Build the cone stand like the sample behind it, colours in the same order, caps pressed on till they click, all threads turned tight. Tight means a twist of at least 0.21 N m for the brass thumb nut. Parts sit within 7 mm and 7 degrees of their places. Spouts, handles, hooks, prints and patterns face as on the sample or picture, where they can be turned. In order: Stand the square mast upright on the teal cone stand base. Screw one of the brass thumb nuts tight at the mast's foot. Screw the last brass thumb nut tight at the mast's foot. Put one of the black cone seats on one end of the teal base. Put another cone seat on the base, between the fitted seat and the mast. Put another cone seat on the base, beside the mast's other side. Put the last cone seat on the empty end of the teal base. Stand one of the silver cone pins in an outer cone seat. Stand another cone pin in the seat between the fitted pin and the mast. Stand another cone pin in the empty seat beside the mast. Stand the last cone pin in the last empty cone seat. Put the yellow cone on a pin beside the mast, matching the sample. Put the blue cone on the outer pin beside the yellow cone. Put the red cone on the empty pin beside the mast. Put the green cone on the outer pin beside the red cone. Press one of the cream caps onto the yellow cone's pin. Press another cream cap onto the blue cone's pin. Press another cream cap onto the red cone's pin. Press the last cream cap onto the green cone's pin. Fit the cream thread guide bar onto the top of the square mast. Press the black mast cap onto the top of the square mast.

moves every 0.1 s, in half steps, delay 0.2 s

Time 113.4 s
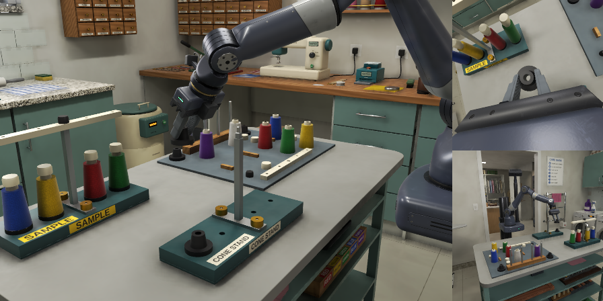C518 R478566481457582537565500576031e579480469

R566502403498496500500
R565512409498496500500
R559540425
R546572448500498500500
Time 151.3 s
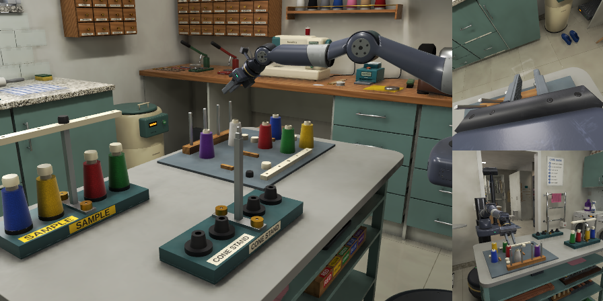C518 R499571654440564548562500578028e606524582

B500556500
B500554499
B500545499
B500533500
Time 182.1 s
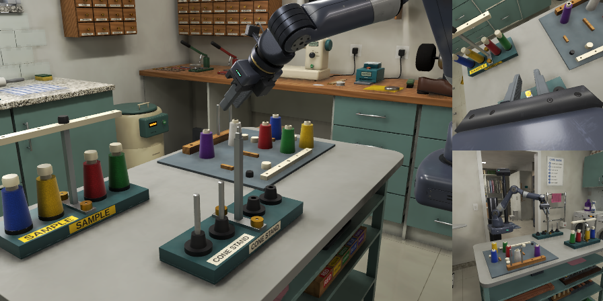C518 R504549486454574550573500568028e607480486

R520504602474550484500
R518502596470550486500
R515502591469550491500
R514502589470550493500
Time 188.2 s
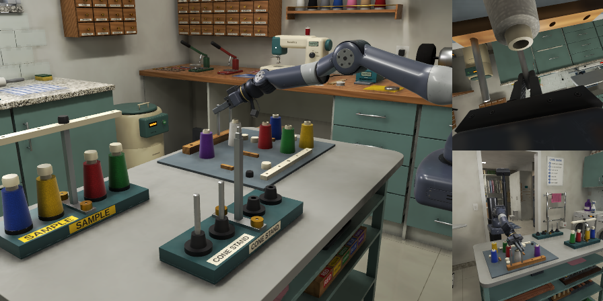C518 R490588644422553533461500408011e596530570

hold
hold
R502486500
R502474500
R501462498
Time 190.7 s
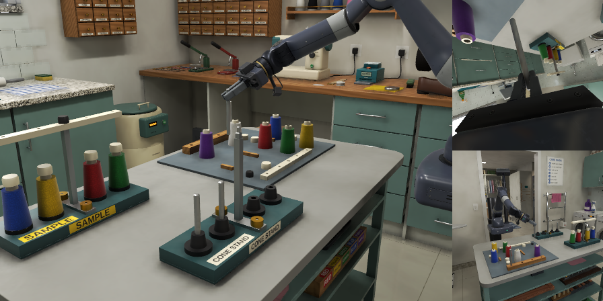C518 R501560563423554465541499409010e607485545

R525490377500452500500
R525490379500454500500
R525488379500456500500
R526488381500458500500
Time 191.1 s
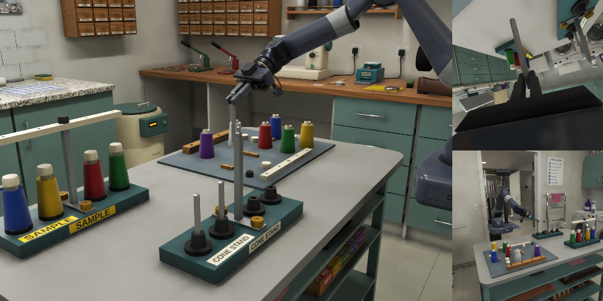C518 R505558537439553441570499428010e605483538

R526490383500460500500
R526490381498462500500
R526488381498464500500
R526494383500466500500
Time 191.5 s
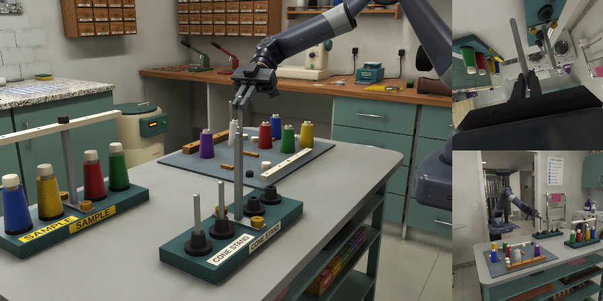C518 R510556510461554425589499454010e602483530

R527500385500470500500
R522508400500476500500
R517516422500484500500
R511526452498490500500
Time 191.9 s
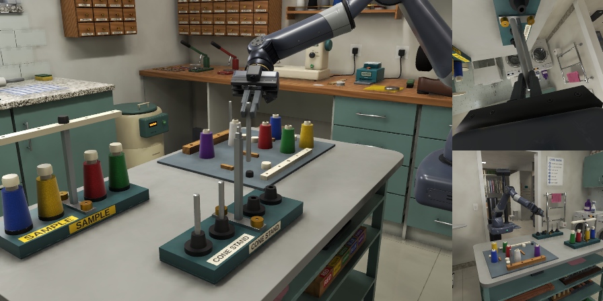C518 R515555484482553417597499478010e599483520

R507532478
R503526495
R504516499
hold
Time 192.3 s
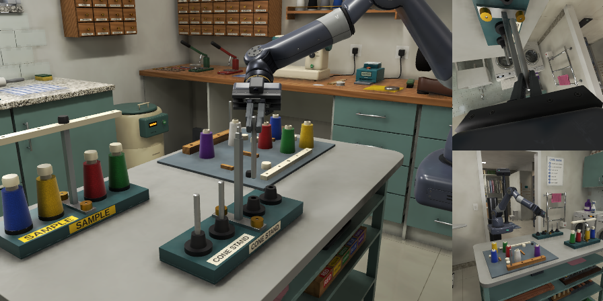C518 R517561472489553416599499486010e596486515

R502500501
hold
hold
hold
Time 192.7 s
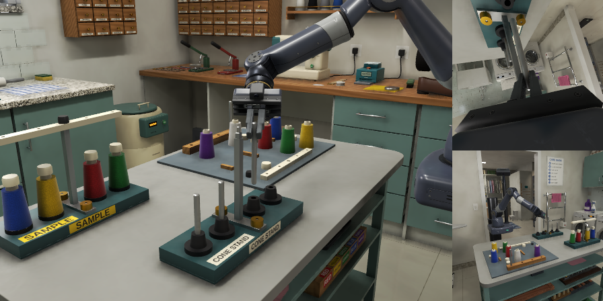C518 R517563472489553416599499486010e595487515

hold
hold
R502498501
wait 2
R504510501
R504522501
R502532501
R502536501
R502532500
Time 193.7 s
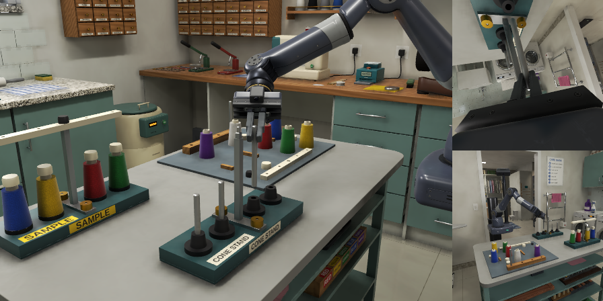C518 R517566472489553416599499486010e594488516

R502520500
R502516500502500500500
R502516501
R502510501
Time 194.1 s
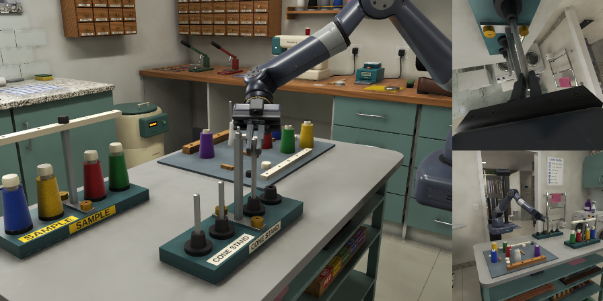C518 R517573472489553416599499486010e591491516

hold
hold
R502514500
R502532500
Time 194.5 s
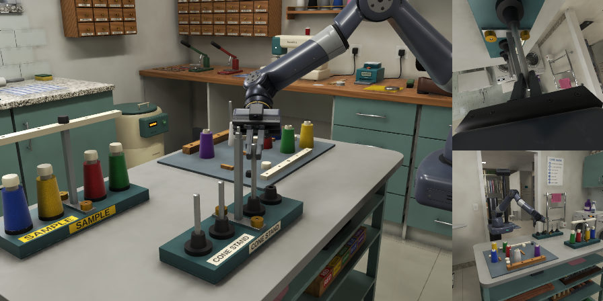C518 R517576472489553416599499486010e590492516

R502532501
R502520501
R504514501
R504512501
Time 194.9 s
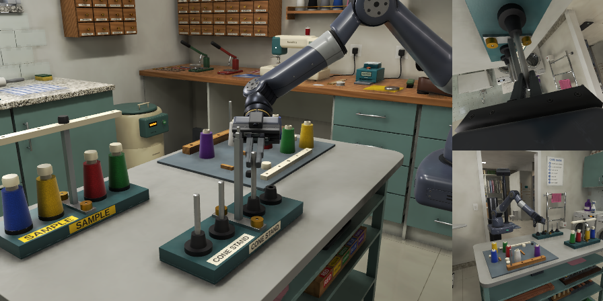C518 R517581472489553416599499486010e588495516

hold
R502504500
hold
hold
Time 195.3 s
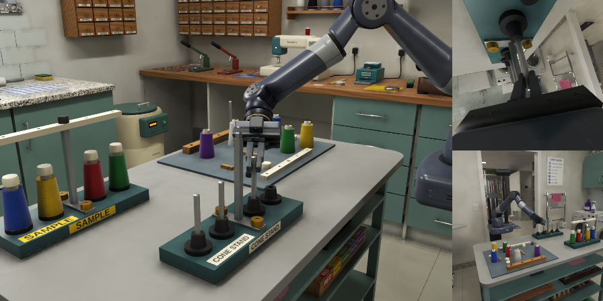C518 R517583472489553416599499486010e587496516

R502508500
R502512500
R502516500
R502516500
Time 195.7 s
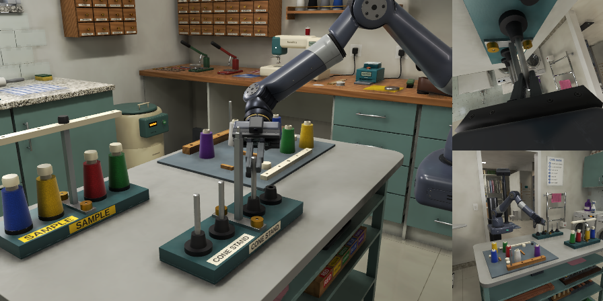C518 R517584472489553416599499486010e587497516

R501516498
R501516498
R501518498
R501516498
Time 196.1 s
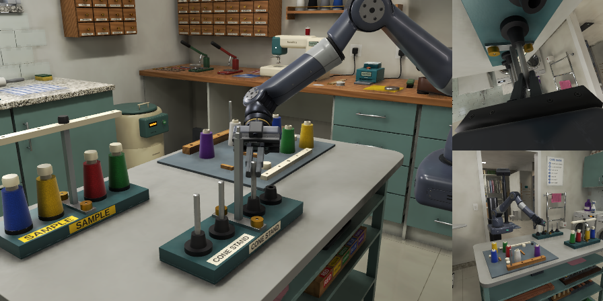C518 R517587472489553416599499486010e586499516

hold
hold
R502506500
R502500501
R503500503
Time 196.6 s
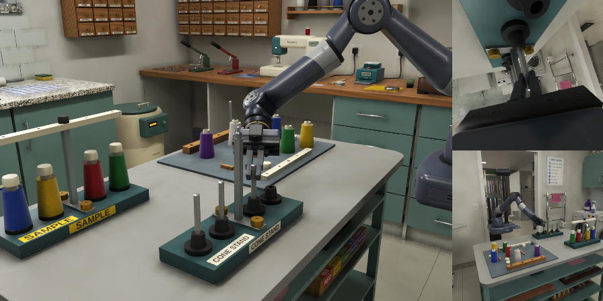C518 R517588472489553416599499486010e585499516

hold
hold
R502500501500500500511
hold
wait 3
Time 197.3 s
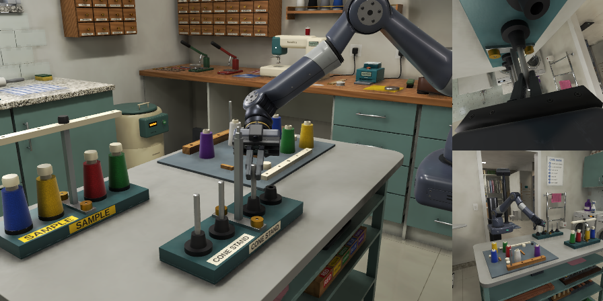C518 R517588472489553416599499486010e585499516

hold
hold
hold
hold
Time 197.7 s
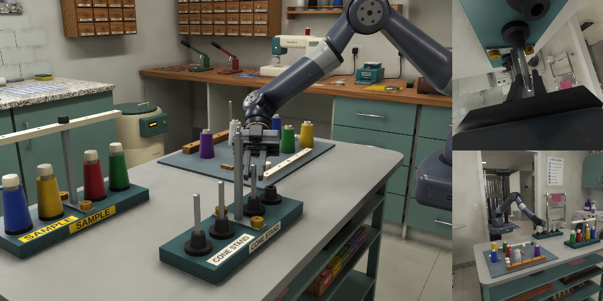C518 R517588472489553416599499486021e585499516

hold
R502484501
R502470501
R502456501
R502450508500502500500
R499450531500506500500
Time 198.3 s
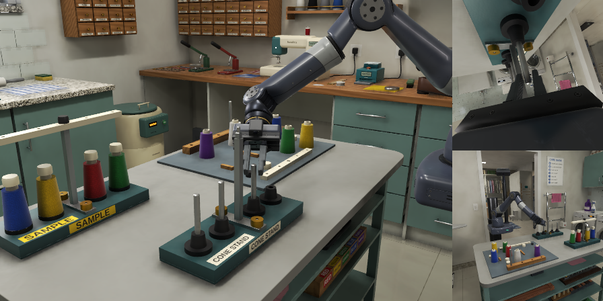C518 R517584473489553416599499486021e587497516

R497458556500510500506
R493468586498516500500
R491478605498522500500
R490486615498526500500
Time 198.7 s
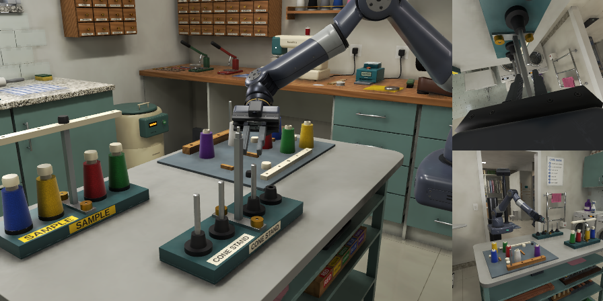C518 R516574481484553417598499480027e591492519

R488490618498530500500
R489492620498532500500
R490494617498534500500
R489496620500536502500
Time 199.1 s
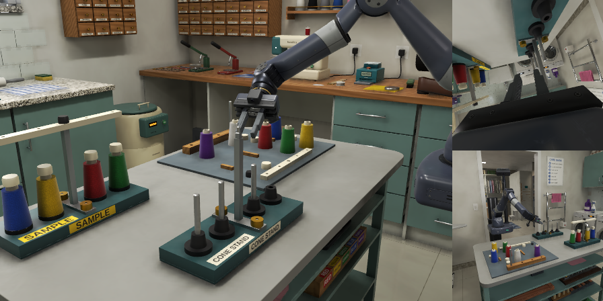C518 R513571510464551422591498458027e597489533

R488496618500538502500
R487494620499538502500
R487494622499540502500
R489496620499540502500
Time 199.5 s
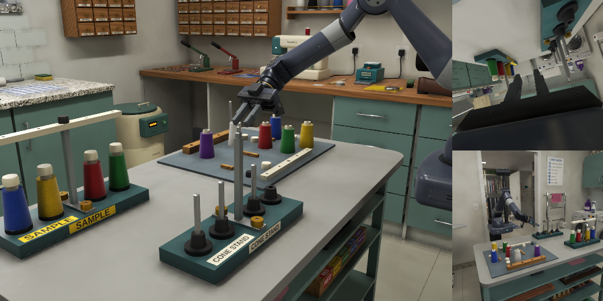C518 R510571536443550435575499434027e602489543

R489494620499542502500
R489494622500542502500
R491494619500542502500
R491496619499542502500
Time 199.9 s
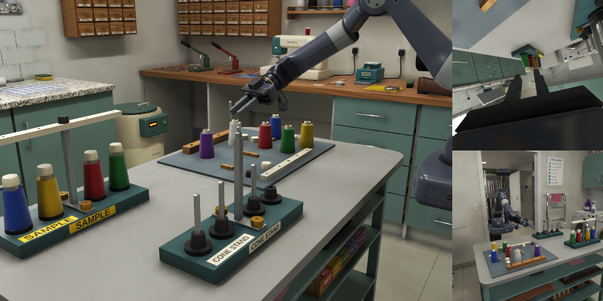C518 R508570560427549452554499416027e605489549

R491496621499542502500
R492496623500542502500
R492492623500540502500
R493494621500538502500
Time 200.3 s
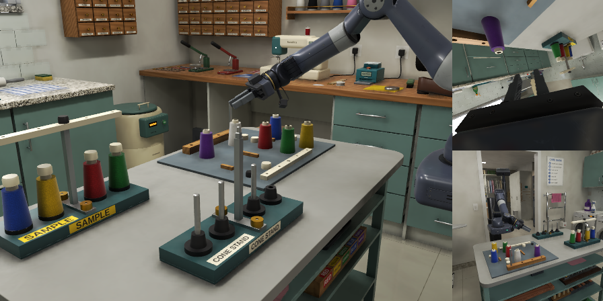C518 R506570587415547477525498403027e608492555

R495494620500538502500
R495494620501538504500
R494494625503536503500
R494496623502532501500
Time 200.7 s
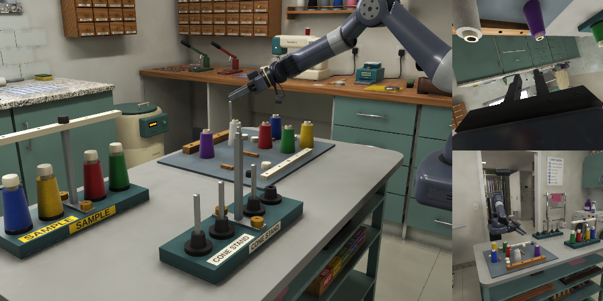C518 R504569614411546502497499400027e608497561

R494498623500530502500
R495504618500528502500
R496508608502524501500
R498516587502518501500
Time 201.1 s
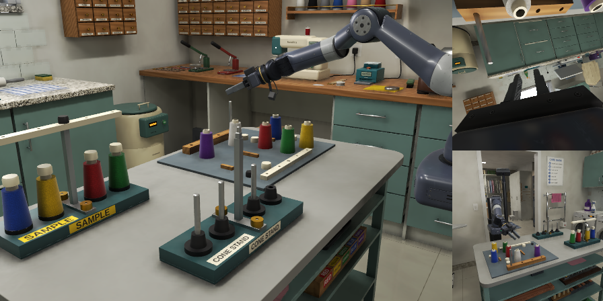C518 R503569642414545524473499404027e607508569

R498524562500512502500
R497528533500506500500
R499524513
R500512502
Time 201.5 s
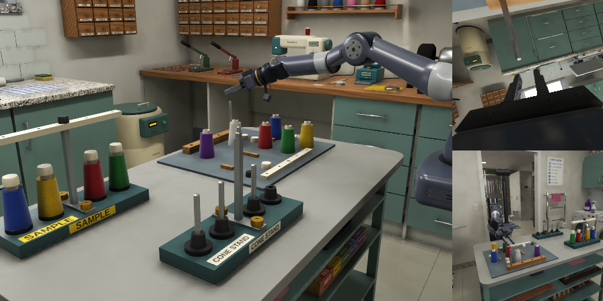C518 R502574660417544534462499408027e604527577

R502504500
hold
hold
hold
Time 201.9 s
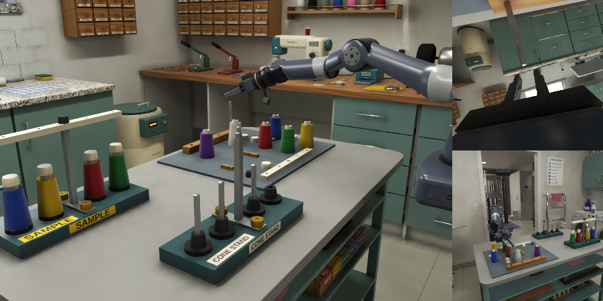C518 R502576660417544534461499408027e604529577

hold
hold
R499498496
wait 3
R503506497
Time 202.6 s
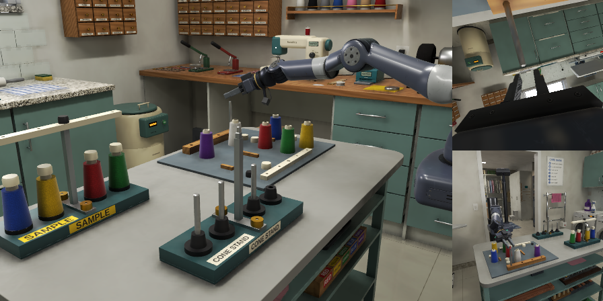C518 R502576660417544534461499408027e604529577

R503516497
R501530498
R502538500
R502536500
R502530500
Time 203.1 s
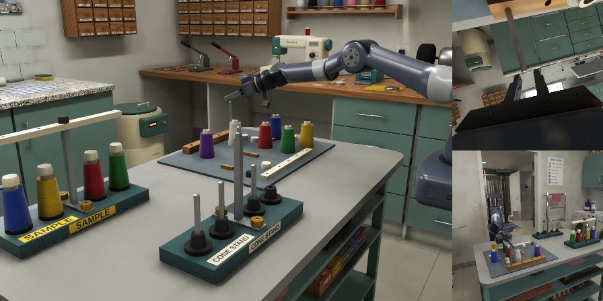C518 R502580660417544534461499408027e604531577

R501518498
R501510498
R501504498
R502500500
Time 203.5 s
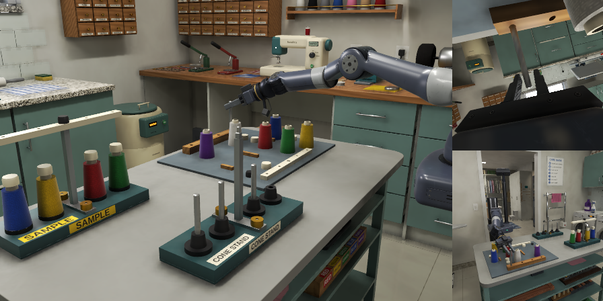C518 R502587660417544534461499408027e603536578

hold
hold
R501498498500502500472
hold
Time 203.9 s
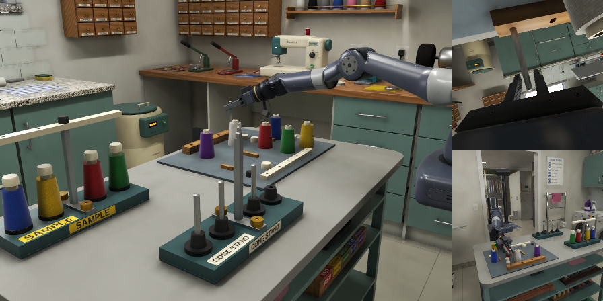C518 R502588660417544534461499408027e603536578

hold
hold
hold
hold
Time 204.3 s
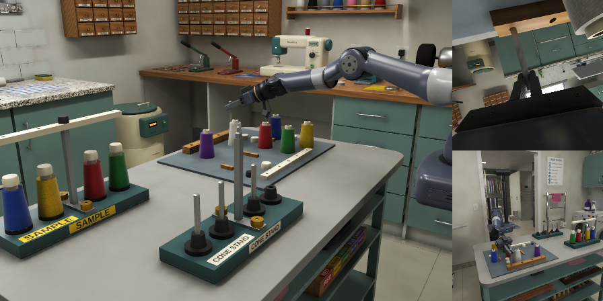C518 R502588660418544535461499408011e603536578

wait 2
R501486498
R501474498
R501460498
R501454498
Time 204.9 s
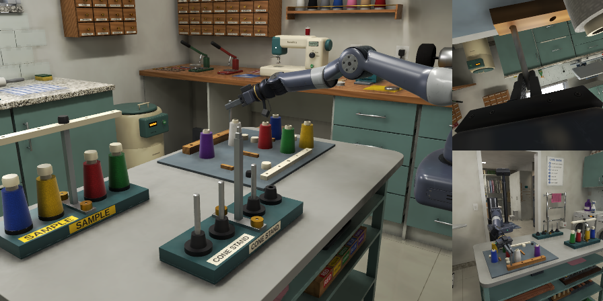C518 R502586660418544535461500408011e603535578

R505440495
R512434489500498500500
R527440467500492500500
R541454439500486500500
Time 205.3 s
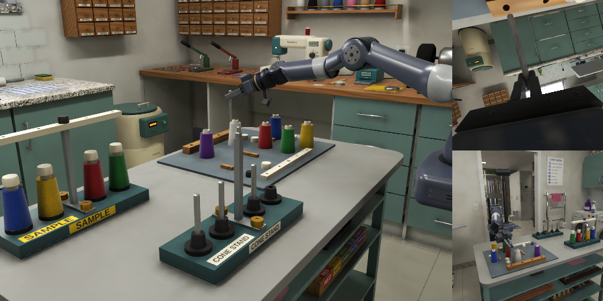C518 R503573659417544535461500408010e604525576

R550466416500480500500
R556476403500474500500
R556484395500470500500
R554488389500468500500
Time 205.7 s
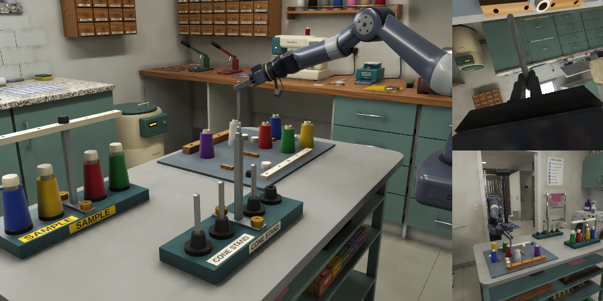C518 R511566645414544525472499404010e610507572

R551488385500464500500
R549490384500460498500
R545490383500460498500
R542490379500458500500
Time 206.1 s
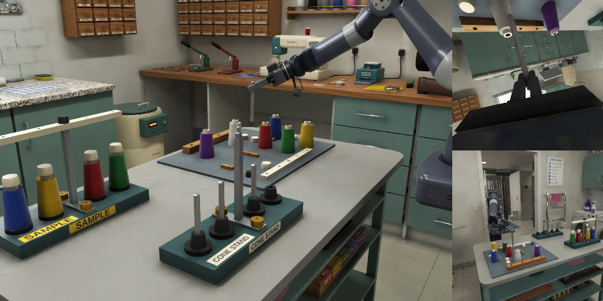C518 R522563620410544503496500400010e618491564

R538490378498456500500
R536492379498456500500
R531490376500454500500
R526490375500454500500
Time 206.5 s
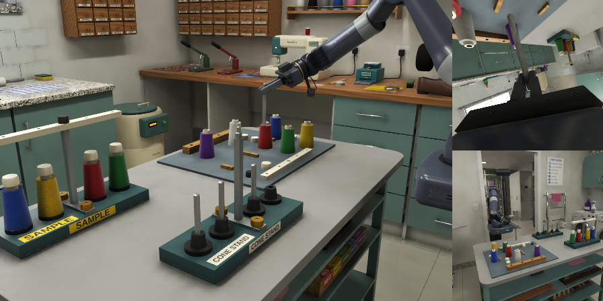C518 R531561594414544476527499404010e623483558

R523490376500454500500
R521490376500454500500
R516490375500454498500
R512490374500454500500
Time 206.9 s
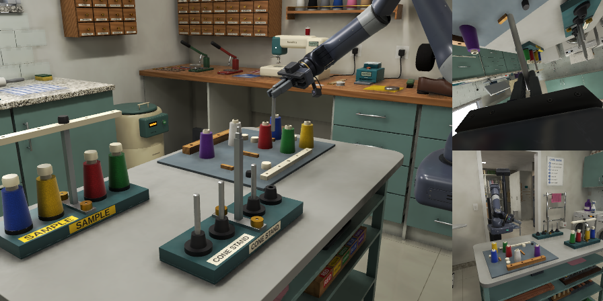C518 R536559564428544446560499420010e623477550

R506492375500456500500
R501490379500458500500
R497490380498460500500
R495490380498462500500
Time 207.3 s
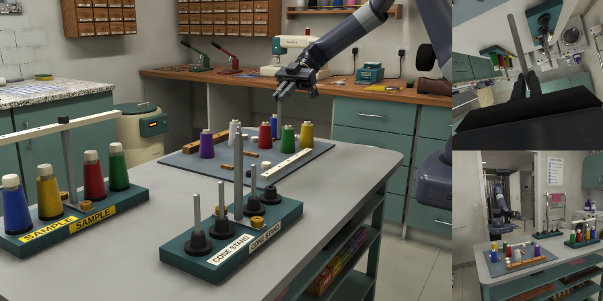C518 R538557540447544428580499440010e620476544

R491490383500464500500
R487492384500466500500
R482496387500470500500
R479502392500474500500
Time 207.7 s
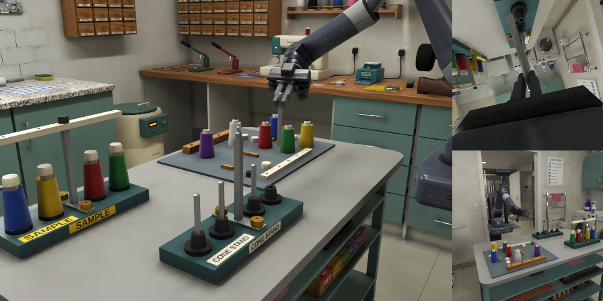C518 R535555514469544416594499465010e614476535

R478510406498480500500
R480520424498484500500
R486528456
R494528481500496500500
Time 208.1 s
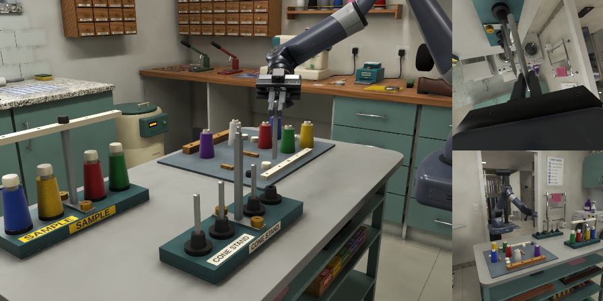C518 R530557492486544411599499483010e605479527

R499522494
R502516500
hold
hold
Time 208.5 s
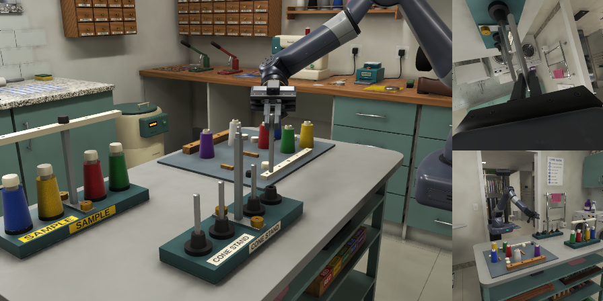C518 R528563487489544411599498487010e600484524

hold
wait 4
R505498503
hold
hold
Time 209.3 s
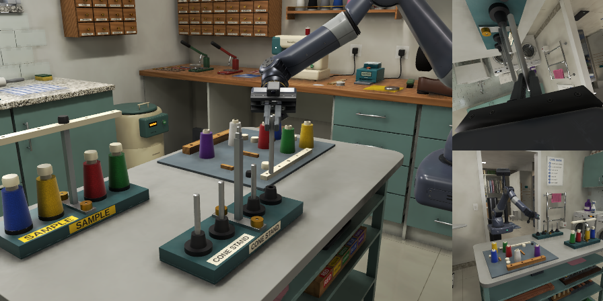C518 R529563488489544411599498487010e599484525

hold
R502510501
R502524501
R502536501
R504538501
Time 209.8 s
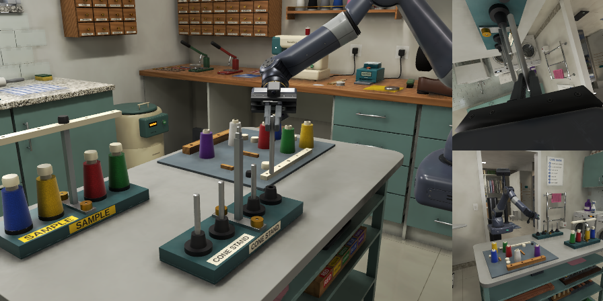C518 R529564488489544411599499487010e599484525

R504530501
R502522501
R502516500
R502516500
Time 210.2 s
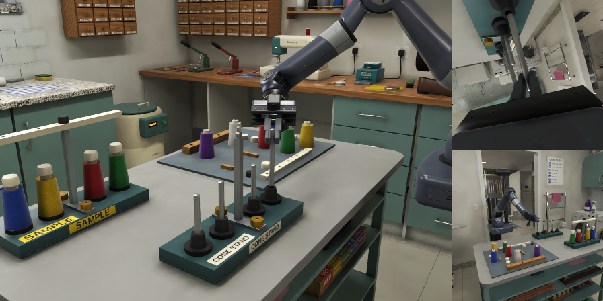C518 R529572488489544411599498487010e595489526

R502510500
hold
hold
R504514501
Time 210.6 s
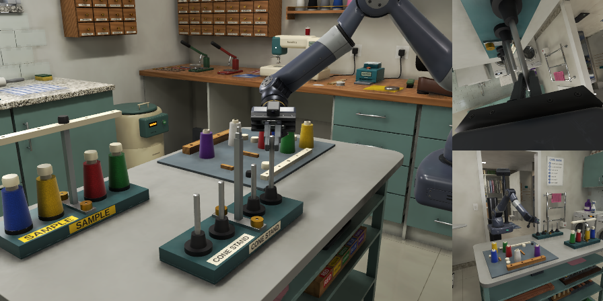C518 R529576488489544411599498487010e594490526

R504532501
R502532501
R500520502
R502514501
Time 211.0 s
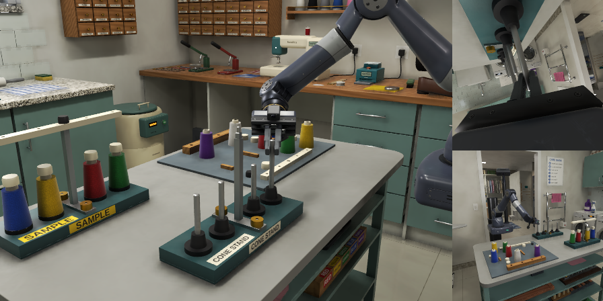C518 R529579488489544411599498487010e592492526

R504512499
R504508499
R502504500500500500500
hold
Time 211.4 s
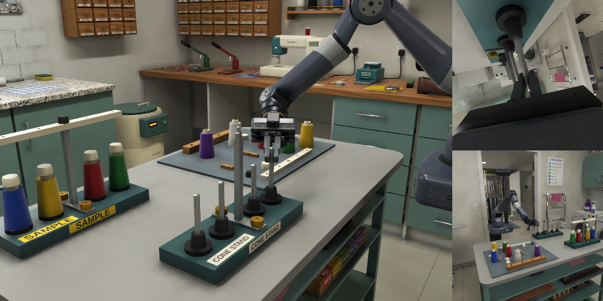C518 R529583488488544411599499486010e591494527

hold
R504508499
R504512499
R503516497
R501516498
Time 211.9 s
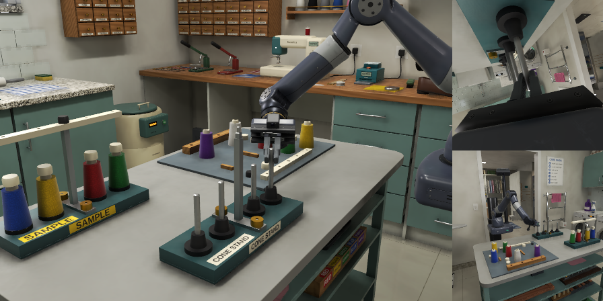C518 R529584488488544411599499486010e590495527

R501516498
R503516497
R503516497
R503516497
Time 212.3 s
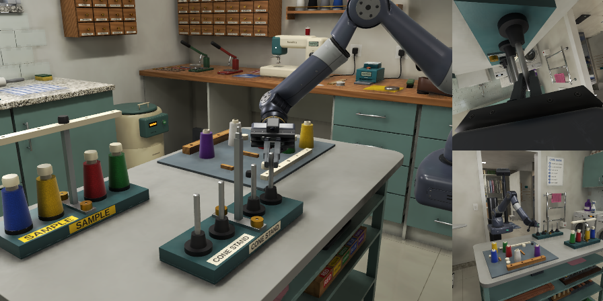C518 R529586488488544411599499486010e589497527

hold
hold
R502506500
R502502501
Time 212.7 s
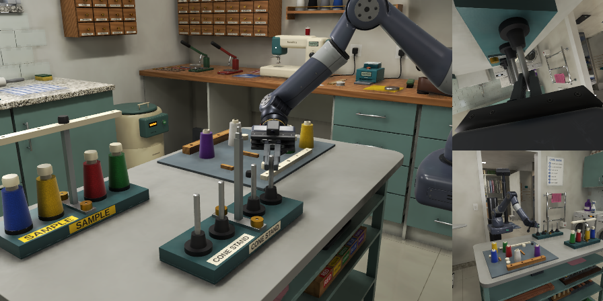C518 R529588488488543411599499486010e589497527

R504500501
hold
hold
R502500500500500500511
hold
